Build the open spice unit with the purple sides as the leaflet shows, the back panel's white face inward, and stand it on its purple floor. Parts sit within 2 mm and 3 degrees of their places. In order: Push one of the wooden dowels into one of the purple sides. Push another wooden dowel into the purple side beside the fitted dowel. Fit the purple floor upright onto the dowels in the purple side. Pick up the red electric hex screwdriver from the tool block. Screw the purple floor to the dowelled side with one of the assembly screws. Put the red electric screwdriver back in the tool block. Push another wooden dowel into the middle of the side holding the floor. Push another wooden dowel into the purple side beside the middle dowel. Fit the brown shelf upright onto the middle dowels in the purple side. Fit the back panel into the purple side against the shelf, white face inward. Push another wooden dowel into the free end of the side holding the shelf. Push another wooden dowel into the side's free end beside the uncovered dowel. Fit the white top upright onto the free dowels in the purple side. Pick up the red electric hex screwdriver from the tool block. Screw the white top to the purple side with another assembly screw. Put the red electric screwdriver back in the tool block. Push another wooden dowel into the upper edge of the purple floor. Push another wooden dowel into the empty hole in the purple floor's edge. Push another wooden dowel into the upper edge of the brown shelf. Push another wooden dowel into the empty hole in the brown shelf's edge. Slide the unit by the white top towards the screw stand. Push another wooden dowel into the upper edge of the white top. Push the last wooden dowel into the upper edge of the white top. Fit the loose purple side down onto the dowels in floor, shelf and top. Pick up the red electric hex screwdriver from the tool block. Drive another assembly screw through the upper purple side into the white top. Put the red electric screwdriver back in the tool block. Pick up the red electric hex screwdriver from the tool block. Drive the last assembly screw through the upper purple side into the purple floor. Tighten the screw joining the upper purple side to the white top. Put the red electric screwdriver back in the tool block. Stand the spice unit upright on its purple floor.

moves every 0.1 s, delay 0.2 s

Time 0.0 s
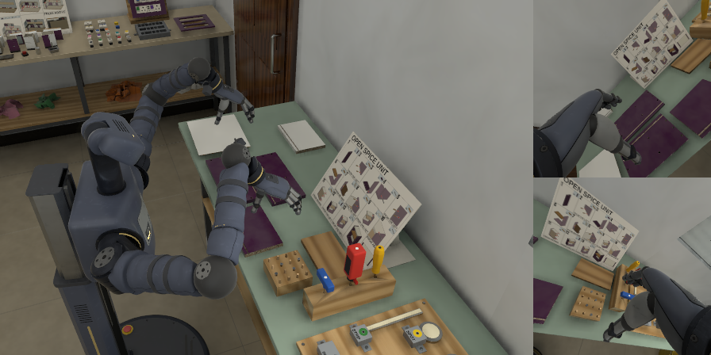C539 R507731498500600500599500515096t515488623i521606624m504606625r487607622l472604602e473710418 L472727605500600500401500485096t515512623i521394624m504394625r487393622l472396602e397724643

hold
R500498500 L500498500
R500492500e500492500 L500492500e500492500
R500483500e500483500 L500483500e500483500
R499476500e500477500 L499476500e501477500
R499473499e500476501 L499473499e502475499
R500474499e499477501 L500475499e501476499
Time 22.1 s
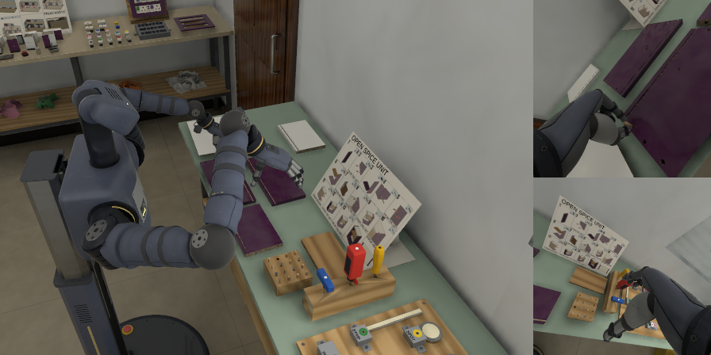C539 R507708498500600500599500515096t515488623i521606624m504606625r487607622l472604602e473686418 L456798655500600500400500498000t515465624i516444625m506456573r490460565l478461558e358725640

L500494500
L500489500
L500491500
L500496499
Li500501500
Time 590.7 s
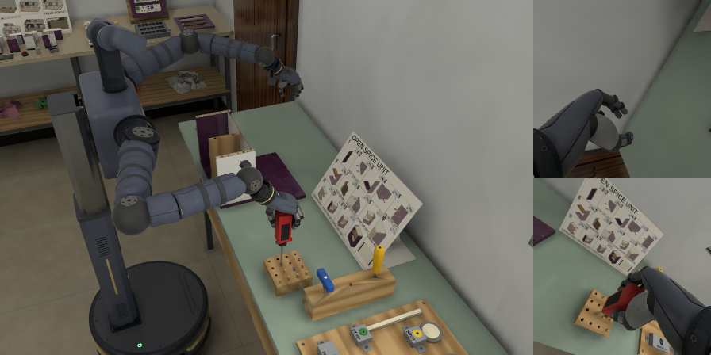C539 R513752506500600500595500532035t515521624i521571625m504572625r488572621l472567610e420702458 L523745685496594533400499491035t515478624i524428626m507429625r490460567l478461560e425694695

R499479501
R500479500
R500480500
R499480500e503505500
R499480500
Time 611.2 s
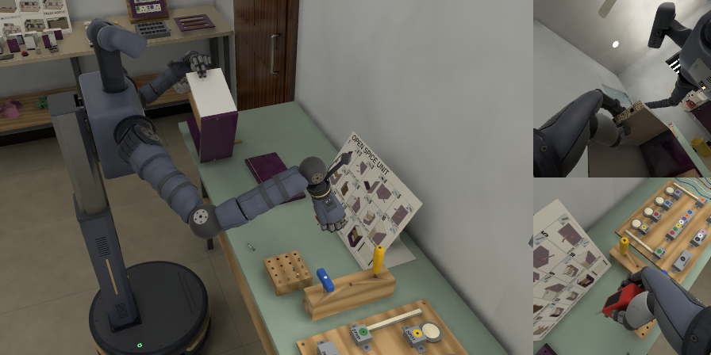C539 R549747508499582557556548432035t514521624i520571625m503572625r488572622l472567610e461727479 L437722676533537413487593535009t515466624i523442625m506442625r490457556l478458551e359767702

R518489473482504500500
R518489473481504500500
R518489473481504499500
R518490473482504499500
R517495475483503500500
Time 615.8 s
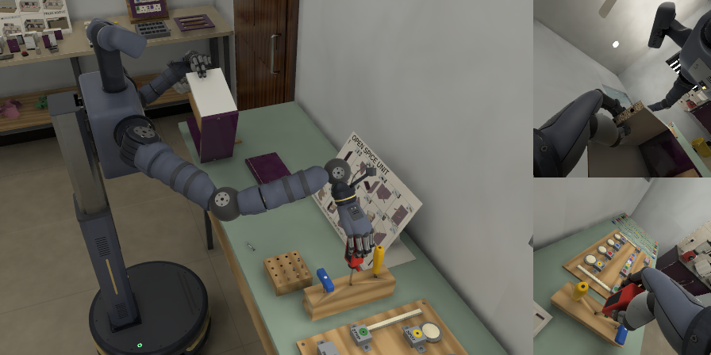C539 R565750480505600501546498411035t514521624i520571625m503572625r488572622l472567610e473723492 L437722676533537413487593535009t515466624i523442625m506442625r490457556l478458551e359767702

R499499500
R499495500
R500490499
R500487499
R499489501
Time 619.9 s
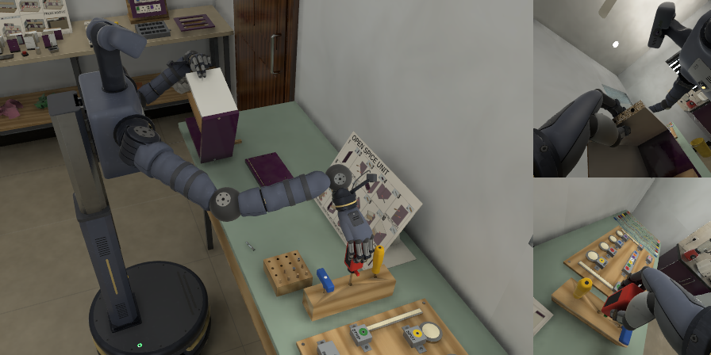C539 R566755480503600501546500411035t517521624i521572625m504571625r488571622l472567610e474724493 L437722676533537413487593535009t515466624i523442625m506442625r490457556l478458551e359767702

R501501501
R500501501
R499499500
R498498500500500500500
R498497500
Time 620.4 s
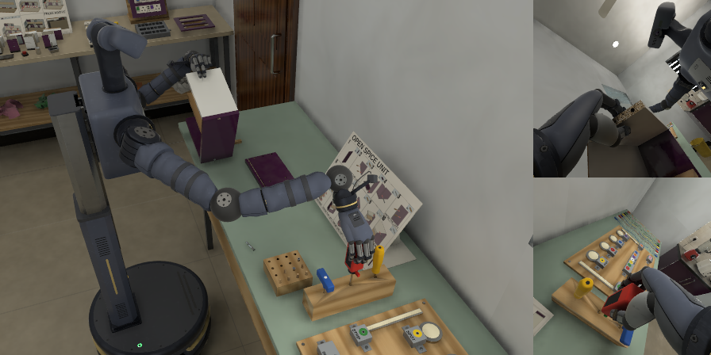C539 R566756480503600501546500411035t517522624i520572625m504571625r488571622l472567610e474724493 L437722675533537413487593535009t515466624i523442625m506442625r490457556l478458551e359767702

Rt503550475
R499498499
R500499499
R501499499
R501498500
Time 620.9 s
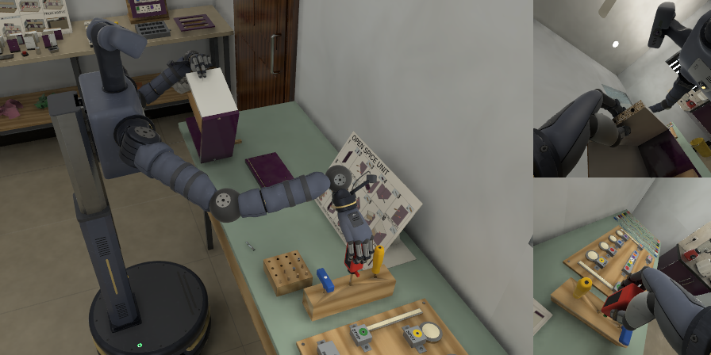C539 R565756480503600501546500411035t516521624i520572625m504571625r488571622l472567610e473725493 L437722676533537413487593535009t515466624i523442625m506442625r490457556l478458551e359767702

R501498501
hold
R499499501
hold
Rt502550475
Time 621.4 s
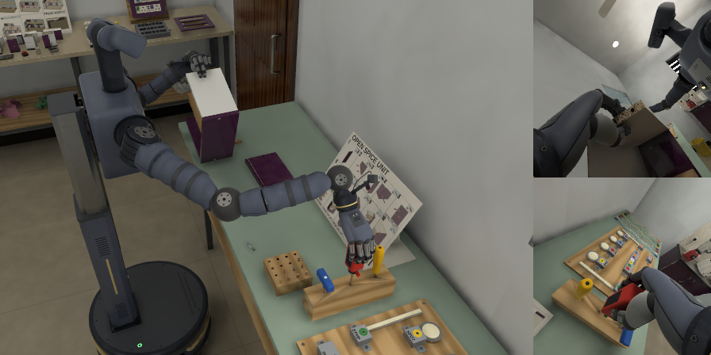C539 R566756480503600501546500411035t516521624i520572625m504571625r488571622l472567610e474724493 L437722676533537413487593535009t515466624i523442625m506442625r490457556l478458551e359767702

R499498500
hold
hold
R500508500
R500516500
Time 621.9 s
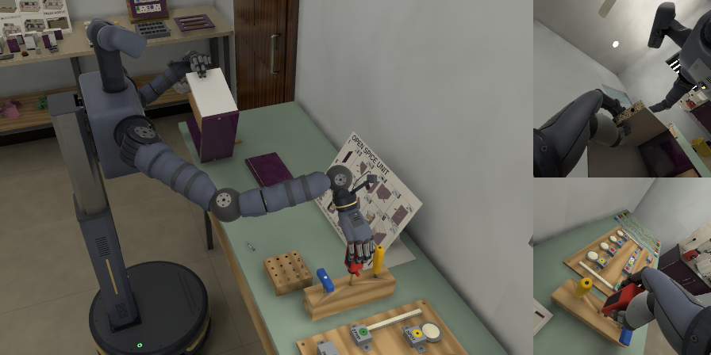C539 R566756480503600501546500411035t515521624i520572625m503572625r488572622l472567610e474724493 L437722676533537413487593535009t515466624i523442625m506442625r490457556l478458551e359767702

R499520500
R499518500
R499511500
hold
hold
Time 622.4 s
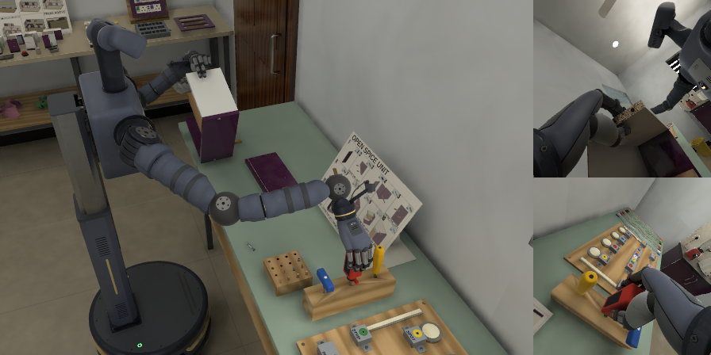C539 R566764480503600501546500411035t515521624i520572625m503572625r488572622l472567610e473728493 L437722675533537413487593535009t515466624i523442625m506442625r490457556l478458551e359767702

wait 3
R500500500t500528491i500484496m501491497r500496499
Rt499500500i500499500m500499500r500499500 L500500500
Rt500499500i500502500m500501500r500502500l500502500
Rt500498500i500503500m500503500r500503500l500503500
Rt500498499i500504500m500504500r500504500l500505500
Rt500492499i500508500m500508500r500507500l500512500
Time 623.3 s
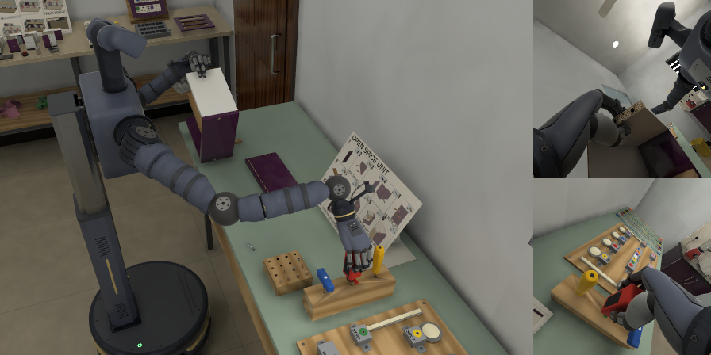C539 R566764480503600501546500411039t515518624i521572626m504572625r487572622l472568609e473728493 L437722676533537413487593535009t515466624i523442625m506442625r490457556l478458551e359767702

Rt500487500i500515500m500515500r500515500l500518500
Rt500488500i500514500m500514500r500514500l501515500
Ri500507500m500507500r500508500
Rt500498500l500504499
hold
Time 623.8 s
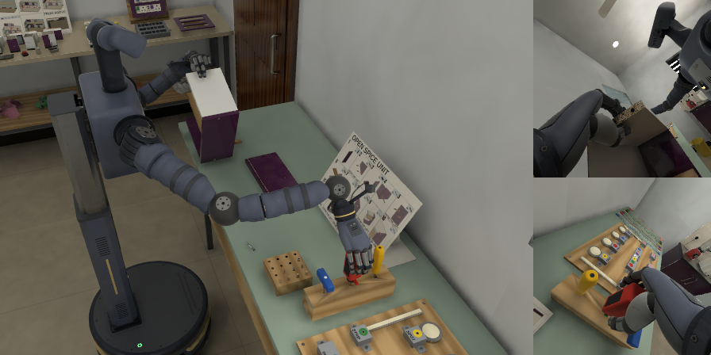C539 R566764480503600501546500411065t515507624i521587626m504587626r487587622l472587610e473728493 L437722676533537413487593535009t515466624i523442625m506442625r490457556l478458551e359767702

hold
R500494500
R500482500 Lm498524485
R500473500
R500471500
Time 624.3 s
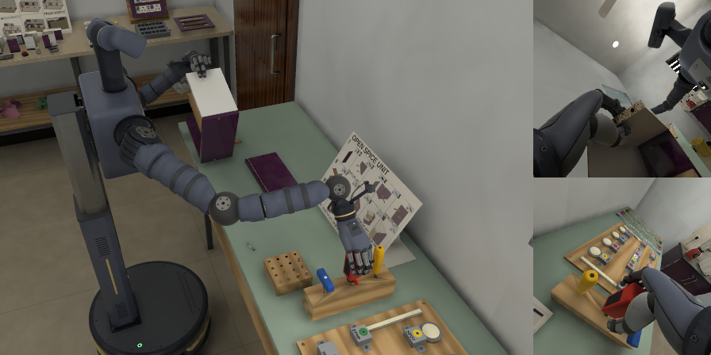C539 R566764480503600501546500411069t515505624i521589626m504589626r487589622l472591609e473728493 L437722676533537413487593535009t515466624i523442625m506442625r490457556l478458551e359767702

R500471500
R500471500
R500478500
R500490499
hold
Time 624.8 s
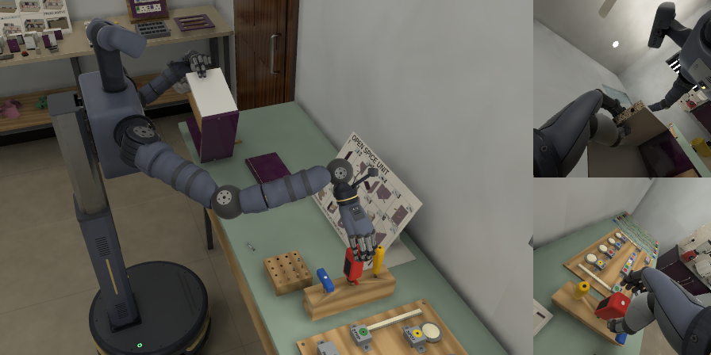C539 R566748480503600501546500411069t515505624i521589626m504589626r487589622l472591609e475722494 L437722676533537413487593535009t515466624i523442625m506442625r490457556l478458551e359767702

hold
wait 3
R501501500
hold
hold
hold
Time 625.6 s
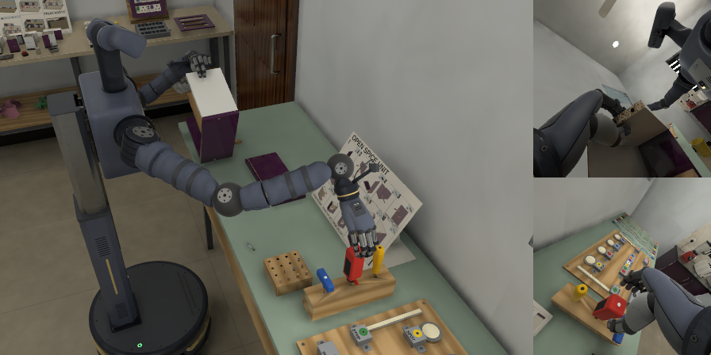C539 R566746480503600501546500411069t515505624i521589626m504589626r487589622l472591609e475721494 L437722676533537413487593535009t515466624i523442625m506442625r490457556l478458551e359767702

Rm500499500
Rt500496501i499505500m500487496r500493499l500498501
Rt500490501i497511500m501465480r501471489l503481502
Rt500486499i495515498m502460462r502454466l506456490
Rt500488498i495511498m502471459r502461452l507450464
Ri497506498r502481461l503470451
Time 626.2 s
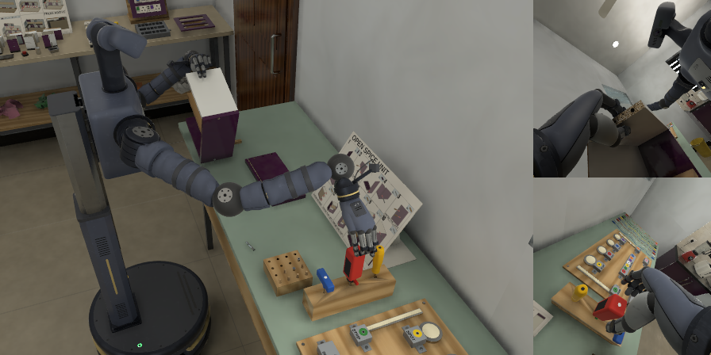C539 R566746480503600501546500411067t515498625i519597626m504563614r488569616l474579611e476721495 L437722676533537413487593535009t515466624i523442625m506442625r490457556l478458551e359767702

Rl500493464
Rm500499494l500502486
Rm500500495r500500495l501501495
Rr500500495
Rr500500498l500500498
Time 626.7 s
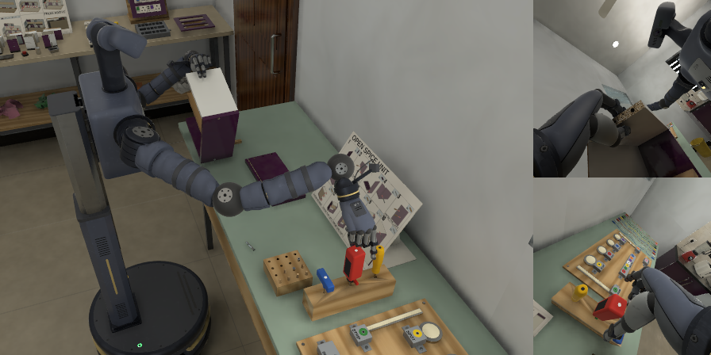C539 R566746480503600501546500411071t515488623i515606624m506544577r490540571l479539563e476721495 L437722676533537413487593535009t515466624i523442625m506442625r490457556l478458551e359767702

Rr500500498l500500499
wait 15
Lt505455473i495529484m498524486
hold
hold
hold
hold
hold
hold
hold
R489490508500492500500t500508501i500492502e489497483
R477480515500485500500t500515501i500483500e478498470
R472482516500482500500t500515498i500483497
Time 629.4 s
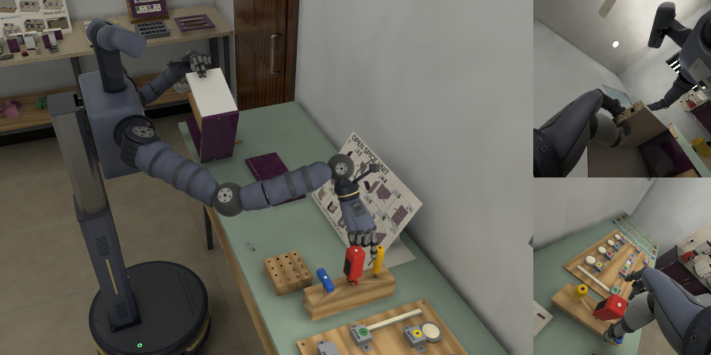C539 R566746481503600501547500412071t515489623i515606624m506544575r490540566l479539559e476721495 L437722676533537413487593535009t515466624i523442625m506442625r490457556l478458551e359767702

R474489515500481500500t500513493i500487492
R477498514500481501500t501513485i501488484
R479505513500481501500t501510485i501489486
R480509512500481501500t501511489i501490491
R480510512500482500500t501511495i501491498
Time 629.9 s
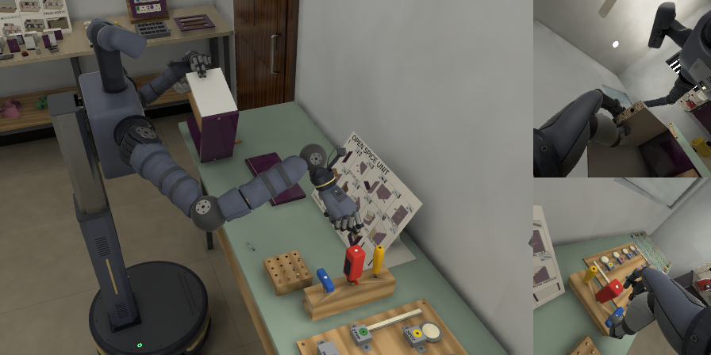C539 R552740489502600501573499432034t516512614i516579613m506544575r490540566l479539559e463720479 L437722676533537413487593535009t515466624i523442625m506442625r490457556l478458551e359767702

R480510512500482500500t501510498i501488500
R480510512500481501500t501510499i500495500
R480510512500481501500t501507500i501495500
R480510512501482500500t500503501i500499500
R480510512501482500500t500499499i502491497m500500499r500501499l500500499
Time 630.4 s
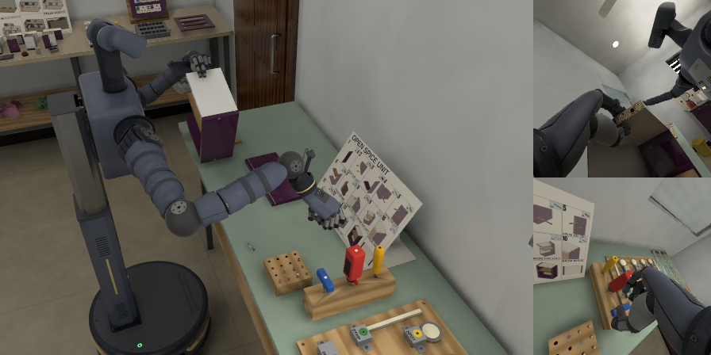C539 R542745495501600500592499462013t517527606i517567608m506544574r490540566l479539559e449714468 L437722676533537413487593535009t515466624i523442625m506442625r490457556l478458551e359767703

R480510512500482500500t500497500i500498500m501500500r500501500l500500501
R481510512500482500500t500503498i500495498l501500500
R481510511500482501500t502514494i502489494m500500498r500500498l500500498
R480510511500481501500t500502500i500499500m499500500r500499500l500500499
R480511512500481500500i499505503r500500501l500500501
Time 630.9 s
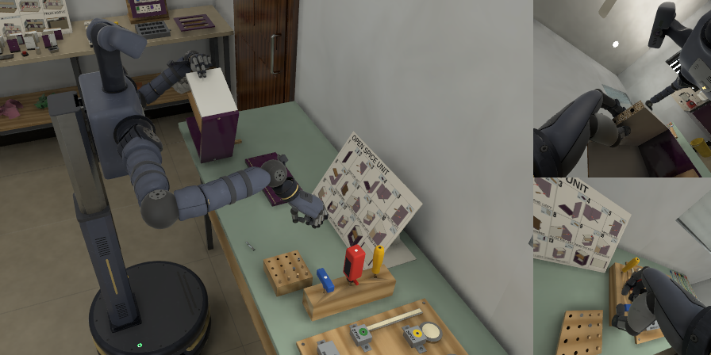C539 R531751502501600501600499494007t517530606i518561607m507544574r490541566l479539559e437701463 L437722676533537413487593535009t515466624i523442625m506442625r490457556l478458551e359767703

R481510512501482500500i498509504
R481510512501482500500m500500501
R481510512500482500500
R480511512500482500500
R479514514500481500500
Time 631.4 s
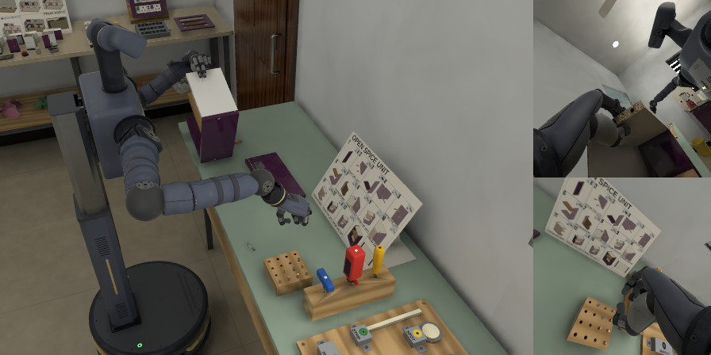C539 R520757508501600501596499529008t517530606i518563608m506543574r490541566l479539560e429694461 L437722676533537413487593535009t515466624i523442625m506442625r490457556l478458551e359767703

R477517515500482500500
R475523516500483501500
R473528517500485501500
R475532517500489500500
R477535516500494500500
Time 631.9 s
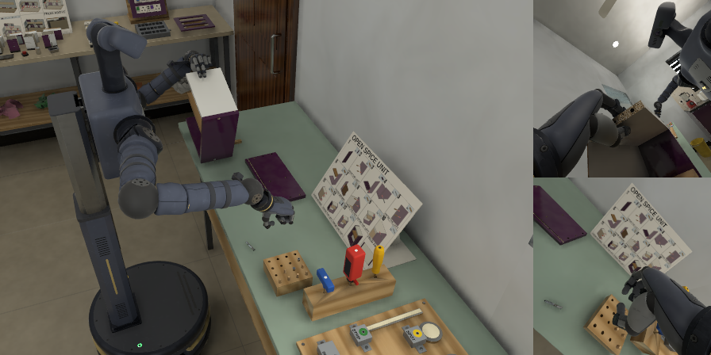C539 R508766516500600500581500558008t517530606i518564608m506543574r490541566l479539560e425691461 L437722676533537413487593535009t515466624i523442625m506442625r490457556l478458551e359767703

R479536516
R480536515500499500500
R481537515
R481537514
R482536514
